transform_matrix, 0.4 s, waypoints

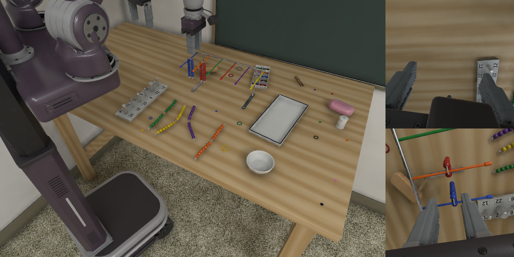R 500 -85 978, -1 0 -100, -97 -26 1, 34. L 444 168 1032, 0 0 -100, 0 -100 0, 94. Base. Camera -143 -786 1478, 47 53 -70, 73 -68 -3
right matrix: 0.258 -0.966 -0.007 0.500 -0.966 -0.258 -0.003 -0.085 0.001 0.008 -1.000 0.978; gripper: 0.034
left matrix: 1.000 0.000 -0.002 0.444 0.000 -1.000 0.000 0.168 -0.002 0.000 -1.000 1.032; gripper: 0.094
base: 0.000 0.000 0.000

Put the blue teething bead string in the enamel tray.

right matrix: 0.267 -0.964 -0.004 0.494 -0.964 -0.267 0.002 -0.086 -0.003 0.003 -1.000 0.917
